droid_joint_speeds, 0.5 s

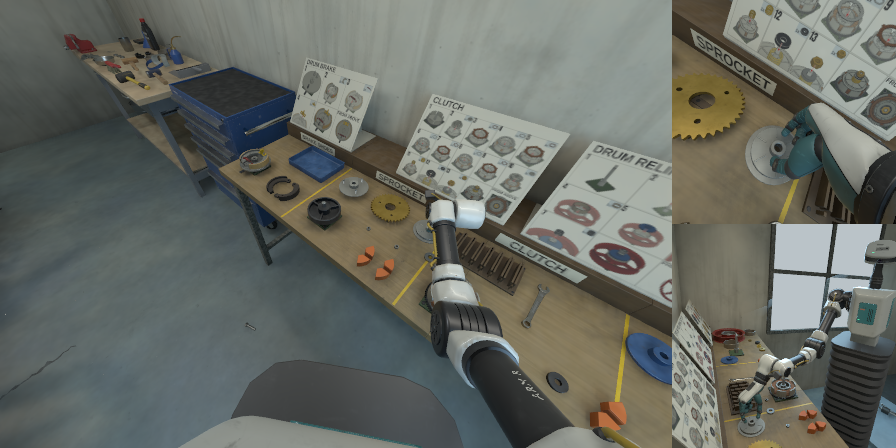R joints 39 2 56 -1 -55 29, 668 -240 42, 11 25 -96, 91 -41 0, 23, tips 15 21 124, 15 73 125, 6 43 74, -10 40 66, -21 39 60. Torso joints 428. Base. Camera 72 8 678, 65 10 -75, 15 -99 0

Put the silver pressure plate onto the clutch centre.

[0.00, 0.00, -0.09, 0.00, 0.09, 0.00, 0.87, 0.000, 0.012, 0.000, 0.001, -0.011, 0.000, 0.000, 0.000, 0.000, 0.000, 0.000, 0.000, 0.000, 0.000, 0.000, 0.000, 0.000, 0.000, 0.000]
